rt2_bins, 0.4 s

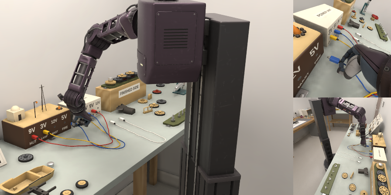R 301 -487 39, 33 -20 -92, -77 -62 -14, 0, tips 15 32 90, 16 46 91, 5 38 53, -9 36 48, -18 34 44. Base. Camera 323 968 664, -21 -92 -32, -98 22 2

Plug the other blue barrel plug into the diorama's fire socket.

0 143 117 127 126 127 132 255 128 128 128 128 128 128 128 128 128 128 128 128 128 128 128 128 128 128
